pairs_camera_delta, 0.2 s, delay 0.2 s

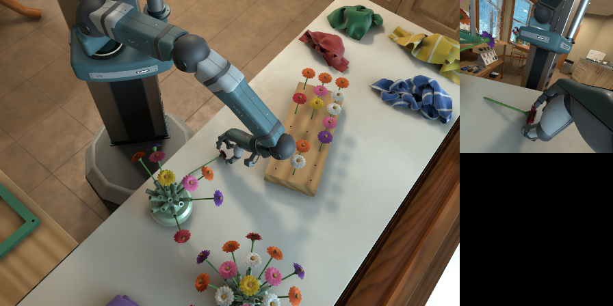R -20 0 1325, -48 52 71, -51 -82 26, 27, tips 15 17 124, 15 74 125, 7 44 74. Base. Camera 1177, 3 -50 -87

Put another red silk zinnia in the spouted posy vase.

position x=+0 y=-6 z=-12 grip=-16 thumb thumb_x=+0 thumb_y=+6 thumb_z=+0 index index_x=+0 index_y=-5 index_z=+0 middle middle_x=+0 middle_y=+0 middle_z=-3
